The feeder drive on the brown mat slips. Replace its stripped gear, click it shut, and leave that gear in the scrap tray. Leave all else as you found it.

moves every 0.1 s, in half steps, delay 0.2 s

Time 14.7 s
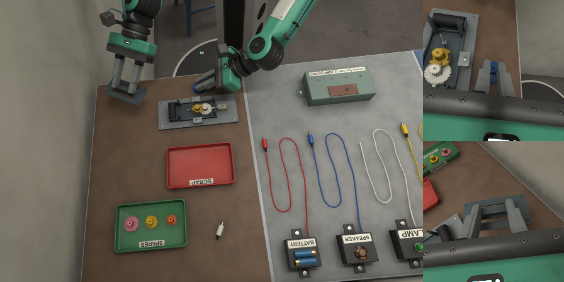C568 R434652346468556424408500538039e427595474 L480670360418558498497500600011e573589423

L500498502500500500510
L500498502500500500508
hold
hold
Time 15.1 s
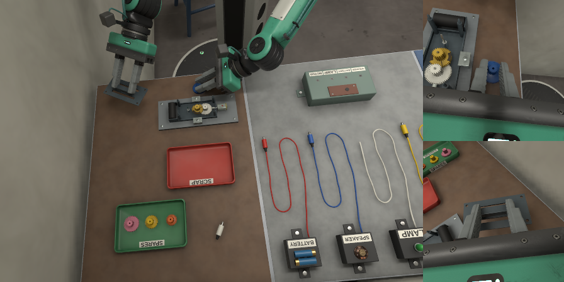C568 R434652346468556424408501538039e427595474 L480670360418558498497500600019e574589423

L502488501
L504468499
L504446493500498500503
L504430483500496500500
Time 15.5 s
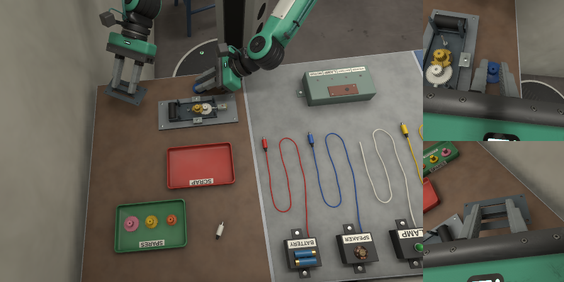C568 R433652346468556424408501538039e427595474 L480667360418558498497500600019e575588423

L504438458500490500510
L509466428500480500500
L509488419500478500504
L506498435500482500500
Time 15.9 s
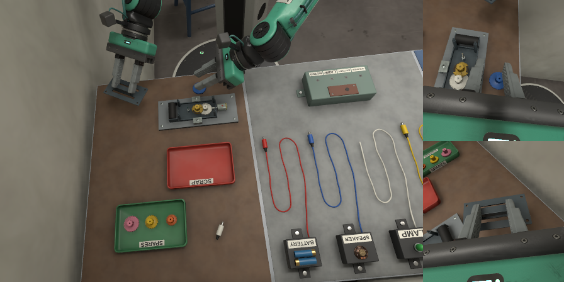C568 R434652347468556424408500538039e427595474 L482656351419558491489500599030e577587423

L502498460500490500500
L502498485
hold
hold
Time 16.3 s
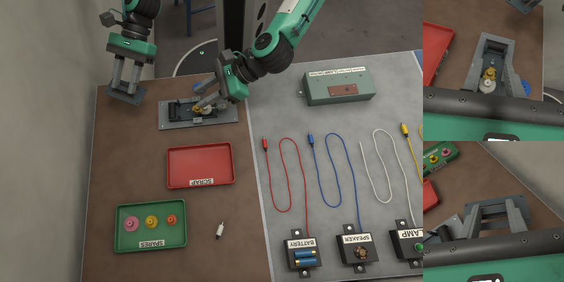C568 R434652346468556424408501538039e427595474 L483656340420558485481500598034e575589420

hold
L492508502500498498491
L485520500500498500485
L485526500498500500500
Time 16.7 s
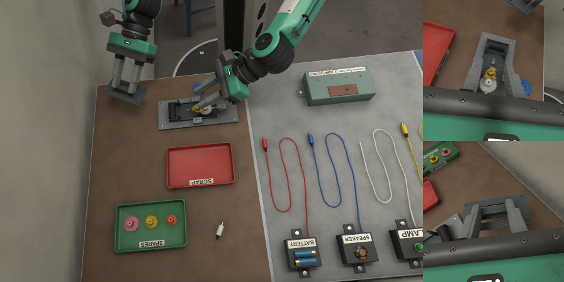C568 R434652346468556424408500538039e427595474 L483656341420558484481500598034e575589420

L490526501
L494526501
L499526502
L500520502
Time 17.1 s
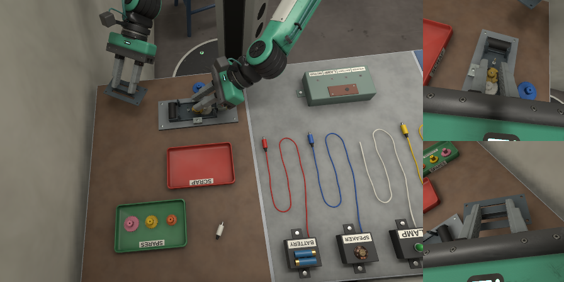C568 R433652346468556424408501538039e427595474 L480662340420558484480500598019e571590419

L500512500
hold
L500500502
L500498502500500500489
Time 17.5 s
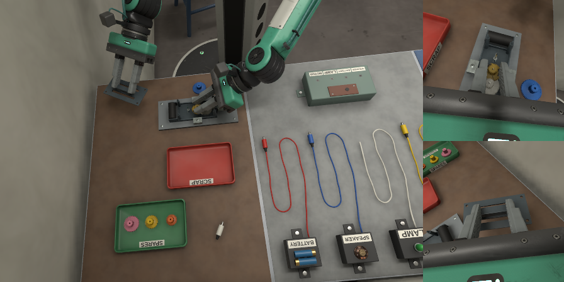C568 R434652346468556424408500538039e427595474 L480666340420558484480501598019e569591417

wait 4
L500500502500500500496
L500500502500500500504
hold
hold
hold
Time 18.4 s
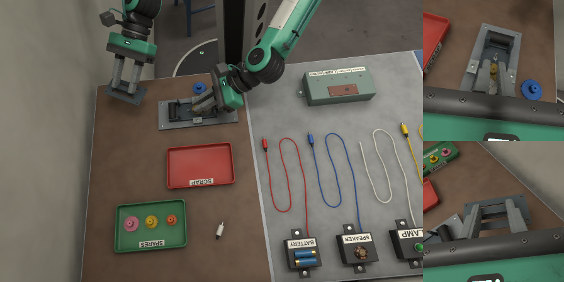C568 R434652346468556424408500538039e427595474 L480666340420558484480500598011e569591417

hold
L502484500
L504468499
L504454499
L504450491500498500500
L504458458500488500500
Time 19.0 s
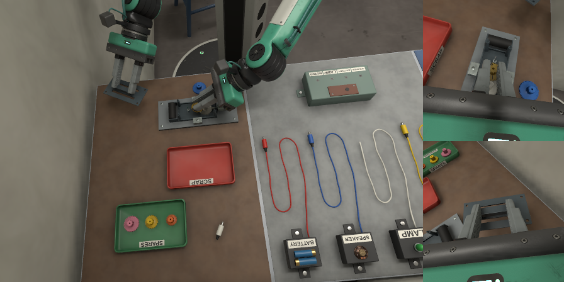C568 R433652346468556424408501538039e427595474 L480662340421559484481500598011e571590418

L500472419500478500500
L498484395500472500500
L502494386500470500500
L504500386498468500500
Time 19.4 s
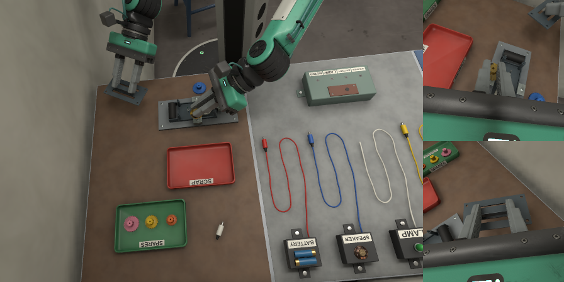C568 R434652346468556424408500538039e427595474 L481654325423559474467500594011e567592415

L504506394498468500500
L503526423500476500500
L502548452500486498500
L501558479
